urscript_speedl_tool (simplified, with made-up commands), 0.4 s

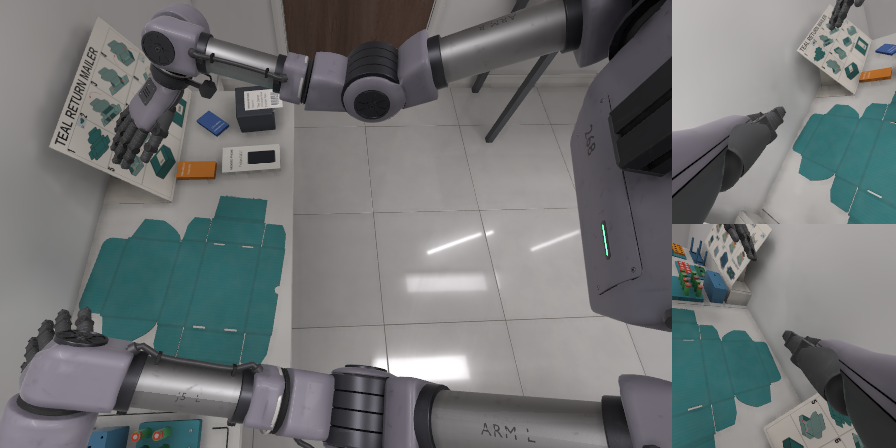R -312 568 425, 0 100 0, -82 0 -58, 29, tips 55 104 74, 30 143 97, 5 154 102, -20 145 97, -44 122 85. L -338 568 15, 0 100 0, 82 0 -57, 29, tips 55 -104 74, 30 -143 97, 5 -153 102, -20 -145 98, -44 -119 89. Base. Camera 1667, 3 91 40, 100 -3 0

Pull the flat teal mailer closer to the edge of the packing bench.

right: speedl(in_tool([0.000, 0.000, 0.089, 0.00, 0.00, 0.00]), a=5)
right: rq_move(177)
right: set_thumb([0.000, 0.000, 0.000])
right: set_index([0.000, 0.000, 0.000])
right: set_middle([0.000, 0.000, 0.000])
right: set_ring([0.000, 0.000, 0.000])
right: set_little([0.000, 0.001, 0.002])
left: speedl(in_tool([-0.001, 0.000, 0.088, 0.00, 0.00, 0.00]), a=5)
left: rq_move(177)
left: set_thumb([0.000, 0.000, 0.000])
left: set_index([0.000, 0.000, 0.000])
left: set_middle([0.000, 0.000, 0.000])
left: set_ring([0.000, 0.000, 0.000])
left: set_little([0.000, 0.000, 0.000])
set_base([0.000, 0.000, 0.000])
